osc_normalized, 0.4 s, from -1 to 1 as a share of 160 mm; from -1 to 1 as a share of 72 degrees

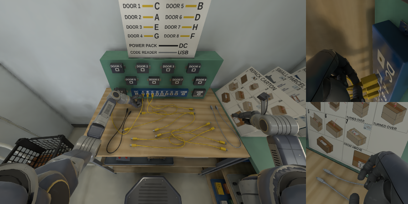R 449 -468 172, 59 27 -76, 24 -96 -16, 14, tips 17 26 106, 17 68 107, 7 44 74, -10 41 66, -22 39 59. L 668 73 80, 47 -88 0, 0 0 100, 0, tips 18 -37 106, 19 -52 108, 7 -44 65, -10 -40 59, -21 -39 53. Base. Head 0 48. Camera 112 -1 646, 67 0 -74, 1 -100 0

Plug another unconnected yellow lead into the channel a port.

[-0.003, 0.000, 0.001, 0.000, 0.000, 0.000, 0.70, 0.000, 0.000, 0.000, 0.000, 0.000, 0.000, 0.000, 0.000, 0.000, 0.000, 0.000, 0.000, 0.000, 0.000, 0.000, 0.067, 0.003, 0.006, 0.000, 0.000, 0.000, 1.00, 0.004, -0.025, -0.017, 0.005, 0.021, -0.016, 0.000, -0.007, -0.008, -0.006, -0.011, -0.008, -0.001, -0.003, -0.006, 0.000, 0.000, 0.000, 0.000, 0.000]
